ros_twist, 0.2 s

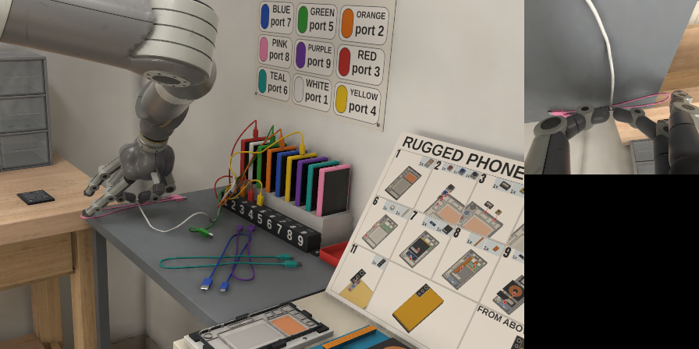R 617 102 33, 20 48 -85, -85 51 9, 4, tips 0 -15 159, 30 107 171, 0 12 161, -30 95 176. Base. Camera -263 -810 473, 80 53 -29, 56 -83 4

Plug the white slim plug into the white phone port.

twist: {linear: {x: 0.008, y: -0.005, z: 0.129}, angular: {x: -0.28, y: 0.12, z: 0.35}}
gripper: {position: 0.000}
thumb: {thumb_x: 0.000, thumb_y: 0.000, thumb_z: 0.000}
index: {index_x: 0.000, index_y: 0.000, index_z: 0.000}
middle: {middle_x: 0.000, middle_y: 0.000, middle_z: 0.000}
ring: {ring_x: 0.000, ring_y: 0.000, ring_z: 0.000}
cmd_vel: {linear: {x: 0.000, y: 0.000}, angular: {z: 0.00}}
